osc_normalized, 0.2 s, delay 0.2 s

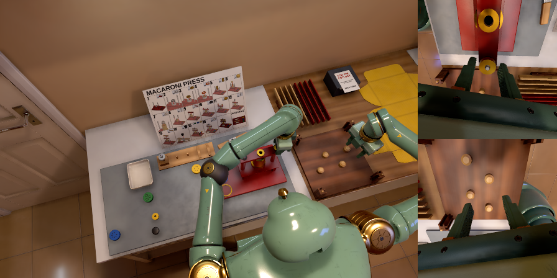R 385 -408 182, 0 0 -100, -97 -23 0, 50. L 462 -120 219, -1 0 -100, 98 -21 -1, 38. Base. Camera 75 193 1240, 43 -6 -90, -26 -96 -5

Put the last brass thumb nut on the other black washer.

[0.000, 0.000, 0.000, 0.000, 0.000, 0.000, 0.08, -0.091, 0.182, 0.036, -0.003, 0.004, 0.155, 0.22, 0.000, 0.000, 0.000]
